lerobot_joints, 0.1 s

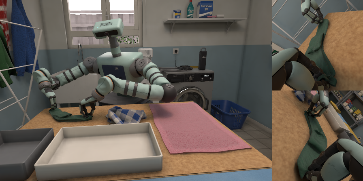R joints 62 49 -30 104 106 -85 8, 552 -104 847, 3 9 -100, 35 93 10, 0, tips 13 23 103, 17 34 102, 4 32 102. L joints 60 61 -38 117 91 -69 24, 526 115 834, 8 -10 -99, -54 83 -13, 0, tips 13 -22 104, 17 -35 103, 4 -34 103. Torso joints 129. Base. Camera 1062 724 1161, -83 -50 -25, -51 86 -2
{"right_j1.pos": 62.5, "right_j2.pos": 49.5, "right_j3.pos": -29.7, "right_j4.pos": 103.8, "right_j5.pos": 105.8, "right_j6.pos": -85.3, "right_j7.pos": 7.6, "right_grip.pos": 0, "right_thumb_x.pos": 13.0, "right_thumb_y.pos": 22.9, "right_thumb_z.pos": 103.4, "right_index_x.pos": 16.9, "right_index_y.pos": 33.7, "right_index_z.pos": 102.2, "right_middle_x.pos": 4.3, "right_middle_y.pos": 32.4, "right_middle_z.pos": 102.1, "left_j1.pos": 60.2, "left_j2.pos": 60.5, "left_j3.pos": -37.6, "left_j4.pos": 117.1, "left_j5.pos": 91.1, "left_j6.pos": -69.5, "left_j7.pos": 23.9, "left_grip.pos": 0, "left_thumb_x.pos": 13.1, "left_thumb_y.pos": -22.1, "left_thumb_z.pos": 103.7, "left_index_x.pos": 17.3, "left_index_y.pos": -34.5, "left_index_z.pos": 102.6, "left_middle_x.pos": 3.6, "left_middle_y.pos": -33.6, "left_middle_z.pos": 102.7, "t1.pos": 128.8, "forward.pos": 0.0, "left.pos": 0.0, "turn_left.pos": 0.0}

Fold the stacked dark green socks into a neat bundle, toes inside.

{"right_j1.pos": 70.5, "right_j2.pos": 49.4, "right_j3.pos": -34.8, "right_j4.pos": 100.8, "right_j5.pos": 110.2, "right_j6.pos": -92.0, "right_j7.pos": 11.9, "right_grip.pos": 0, "right_thumb_x.pos": 14.2, "right_thumb_y.pos": 40.5, "right_thumb_z.pos": 97.5, "right_index_x.pos": 15.6, "right_index_y.pos": 24.5, "right_index_z.pos": 96.9, "right_middle_x.pos": 4.4, "right_middle_y.pos": 31.5, "right_middle_z.pos": 100.7, "left_j1.pos": 59.8, "left_j2.pos": 60.3, "left_j3.pos": -37.7, "left_j4.pos": 117.0, "left_j5.pos": 90.6, "left_j6.pos": -69.1, "left_j7.pos": 23.6, "left_grip.pos": 1, "left_thumb_x.pos": 15.0, "left_thumb_y.pos": -41.3, "left_thumb_z.pos": 97.4, "left_index_x.pos": 15.6, "left_index_y.pos": -25.5, "left_index_z.pos": 97.5, "left_middle_x.pos": 4.5, "left_middle_y.pos": -31.2, "left_middle_z.pos": 101.0, "t1.pos": 128.7, "forward.pos": 0.1, "left.pos": 0.0, "turn_left.pos": 0.0}
